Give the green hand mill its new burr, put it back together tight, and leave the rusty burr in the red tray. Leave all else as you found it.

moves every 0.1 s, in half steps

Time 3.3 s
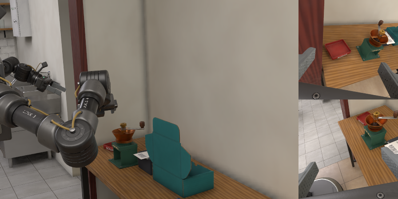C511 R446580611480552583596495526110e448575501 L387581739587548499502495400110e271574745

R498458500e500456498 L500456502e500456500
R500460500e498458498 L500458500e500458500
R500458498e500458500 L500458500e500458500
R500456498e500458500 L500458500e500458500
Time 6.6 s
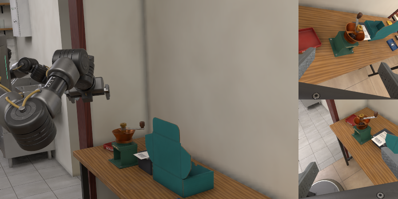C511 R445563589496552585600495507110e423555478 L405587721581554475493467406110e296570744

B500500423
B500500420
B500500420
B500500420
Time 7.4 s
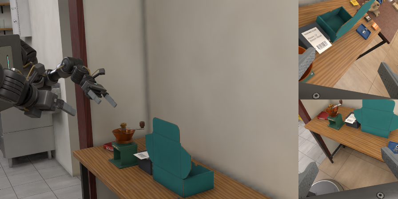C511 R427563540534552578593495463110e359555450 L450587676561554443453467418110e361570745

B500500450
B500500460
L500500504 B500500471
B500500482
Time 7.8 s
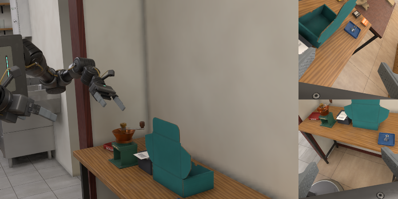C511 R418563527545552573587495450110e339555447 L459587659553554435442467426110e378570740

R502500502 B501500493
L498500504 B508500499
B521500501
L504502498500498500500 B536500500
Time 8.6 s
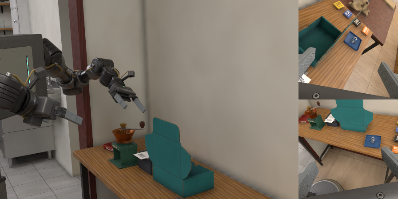C511 R441563514546552572586495449110e362555437 L484587645552554434441467426110e404571729

B560500500
B552500500
B544500500
B531500500
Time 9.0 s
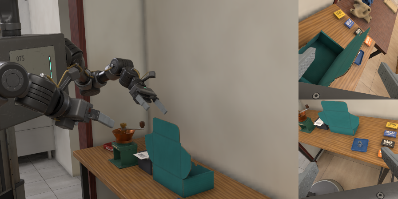C511 R462563505546552572586495449110e383555428 L505587636552554434441467426110e424571719

B518500500
B505500502
B500500507
B499500516
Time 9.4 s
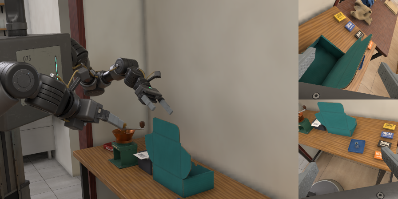C511 R466563503546552572586495449110e388555426 L509587635552554434441467426110e428571718

B499500526
L506502500 B500500535
R506502500 B500500542
B500500549
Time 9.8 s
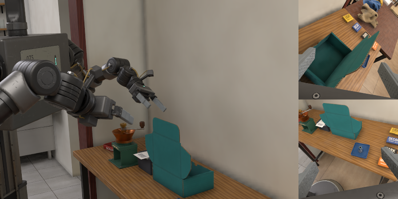C511 R473563513539552576590495458110e403555427 L503587648559554440449467421110e414571722

R498498504 B500500557
B500500563
L500500502 B500500568
B500500572
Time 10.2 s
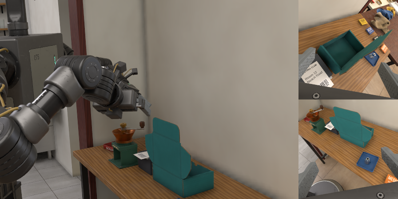C511 R482563529526552581596495472110e430556434 L490587666567554449461467414110e388571726

B500500578
L498500500 B500500580
R498498502 L496500502 B500500582
B500500583
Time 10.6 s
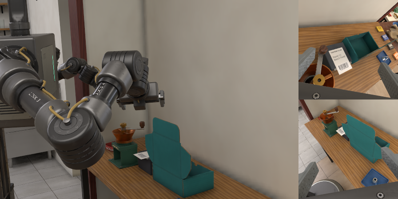C511 R493563557504552585600495498110e463555450 L464587692578554468485467407110e354571724

R500500500 B500500585
B500500585
B500500581
B500500580
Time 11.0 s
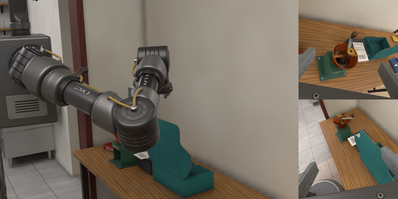C511 R495563586483552584597495523110e493556475 L434587710584554489509467406110e319571713

B500500576
B500500572
B500500567
B500500560
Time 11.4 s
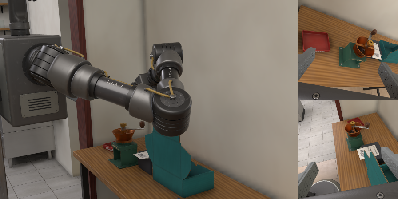C511 R491563611466552578590495543110e513556502 L405587719584554507529467410110e292571697

R500500498 L502500498 B500500553
B500500547
B500500539
B500500531
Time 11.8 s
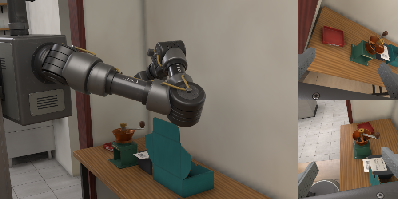C511 R486563625456552573584495555110e523555522 L387587721582554518540467415110e277571683

R502500498 L502498500 B500500522
B500500514
R502500496 L504500500
hold
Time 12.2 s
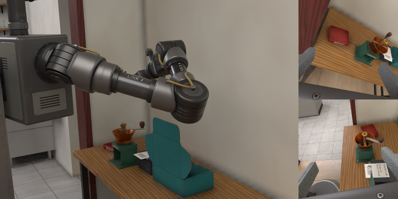C511 R484563631452552570580495559110e526555529 L379587721581554523545467417110e272571679

hold
hold
hold
hold
Le504510498
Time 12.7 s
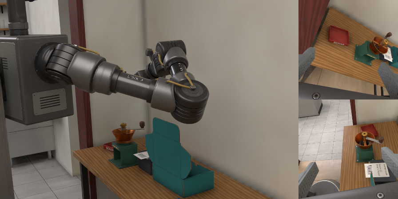C511 R484563631452552570580495559110e526555528 L380587721581554523545467417110e272571679

Le514522499
Le520532499
R502502502500502500460 L504500498500500500460e522530503
R508510508496506500460 L514502497500502504460e517508523
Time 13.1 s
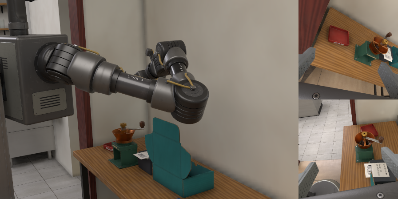C511 R484563631452552570581495559110e526556528 L380587721581554523545467417110e276576679

R515520519492514500460 L530504491500506510460e516480551
R527534529488522501460 L557506485499510518460
R534542536486526501460 L575508480499512522460
R529534529490522502469 L563508483501508520473
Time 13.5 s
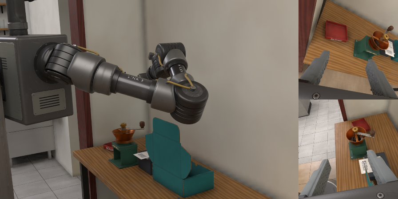C511 R489569636461557572588499548057e526557533 L390588718576562518543472414057e282566697

R519522519494516500500 L541504488501506514500
R509514510496510500500 L527500487500506510500
R506510506496508500500 L523500487500504508500
R508512508494510500500 L527502489500504508500e534456546
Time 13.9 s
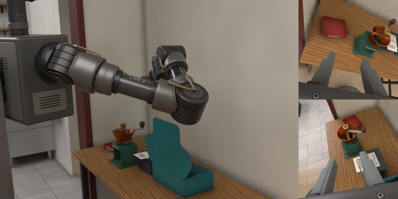C511 R492573639468560573592501539040e526558536 L398589716571569515542476413045e289552711

R511514513494510500500 L526504493500504508500e538470540
R513514515496508500500 L526506495500504508500e546502532
R513514513496510502500 L530506491500504510500
R515518515494514502500 L541504486499508514500
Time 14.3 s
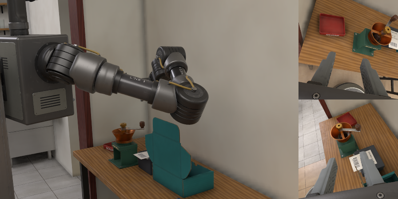C511 R494576642473563573594503533040e526559539 L403590714567573513542478412045e299552718

R519524519492516500500e503496522 L551504484499510516500e622536548
R521526523490518500500e507488522 L557504485499508518500e620496550
R523528525490518502500e505488524 L561504483501508520500e616458552
R525530525490520502500 L563504483501510520500e612436546
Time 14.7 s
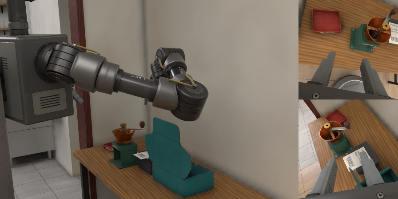C511 R498580646480567572597505522040e527557544 L413591711559580509539482410045e324553729

R525532523490522500500 L563504481501512522500e612430538
R527534527488524499500e504488536 L571506477501512524500e627430526
R532542534484530501500e506478544 L585506474501514528500e650426513
R538548538484532501500e503476554 L595508473500516532500e662426498
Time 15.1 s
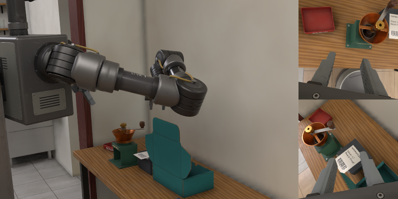C511 R504589653494574567600507502040e527556552 L431593706543590505532489406045e352538735

R542550540484534501500e499484560 L600508471500516534500e663424480
R540550540482534501500e495484568 L602508469500516534500e660420460
R536550538482534501500e493480570 L602506469500516532500e655418444
R536548536482534499500e489484570 L596506471500516532500e648420425
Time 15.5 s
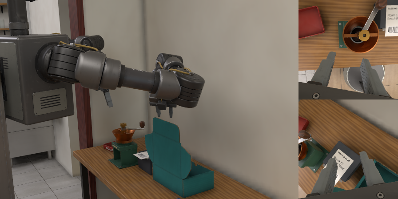C511 R512599661506581558598507480040e526552565 L449594701523597501524495403045e386521727

R536548536484534499500e484490573 L589504474501514530500e638428413
R536548538484534501500e480484577 L577502480501512524500e617440410
R536550538482534501500e476482579 L555502487501508516500e580460428
R532542534484530499500 L530502493500504508500e544476454
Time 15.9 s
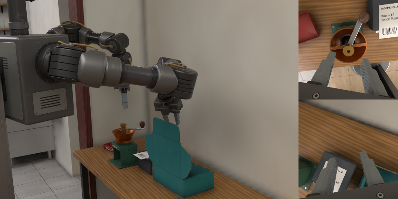C511 R521610669519588543588503453040e522549581 L468595696501600500514500401045e410509710

R521532525488524499500 L510500498e519490479
R511518517492514500500 Le502500498
hold
R500500500500502500500
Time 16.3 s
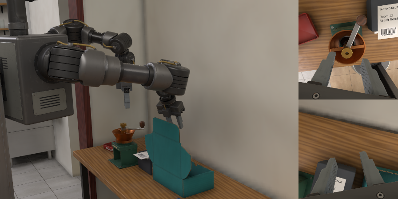C511 R524615673524591534582500443040e518548590 L469595696500600500514499401045e412508707

hold
hold
L500500500500546500500e504480490
R498500502 L498500502502594500500
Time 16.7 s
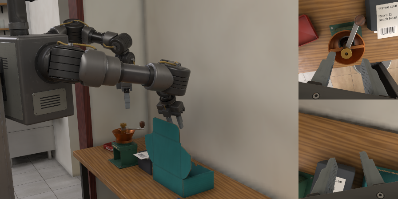C511 R525615673524591535582500442040e518549590 L470596696500600500502500400045e412506707

L498498500502614500500
L498502498500606500496
L496512498500568500500
L488526497500526500500
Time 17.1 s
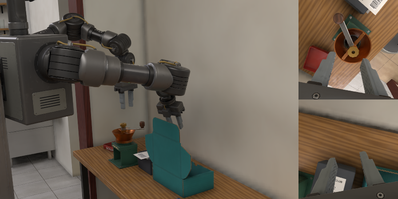C511 R524615673524591535582500443040e518549590 L469596695500600500437500422044e413502705

L478552497
L472574497
L478578497
L488570497500500500500
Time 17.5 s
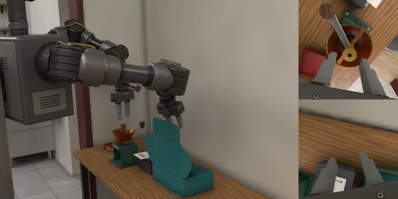C511 R524615673524591535582500443040e518549590 L464610695500600500436500423041e412511708

L498550498
L498532498
hold
L498504500
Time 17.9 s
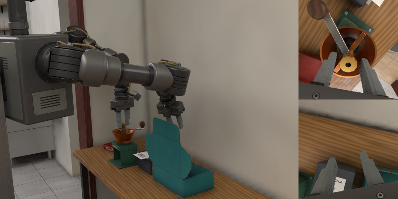C511 R525615673524591535582500443040e518549590 L464618694500600500436500424041e413516708

L500500500
L500500500500500500460
hold
hold
